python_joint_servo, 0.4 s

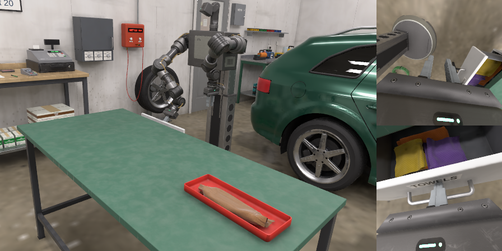R joints 63 -5 -132 82 -44 -67 -4, 483 -30 731, 70 1 -71, 0 -100 0, 0. L joints 96 22 -141 144 -48 -34 105, 282 223 903, 0 -5 -100, 100 0 0, 29. Torso joints 814. Base. Camera 1769 1527 1389, -67 -68 -31, -72 69 5
right.servo_j([1.093, -0.080, -2.312, 1.434, -0.769, -1.162, -0.066])
right.gripper.move(0.000)
left.servo_j([1.678, 0.381, -2.465, 2.509, -0.834, -0.596, 1.838])
left.gripper.move(0.029)
torso.move(0.814)
base.move(0.000, 0.000, 0.000)

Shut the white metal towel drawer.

right.servo_j([1.106, -0.089, -2.388, 1.242, -0.459, -1.114, -0.316])
right.gripper.move(0.001)
left.servo_j([1.680, 0.385, -2.464, 2.506, -0.833, -0.590, 1.832])
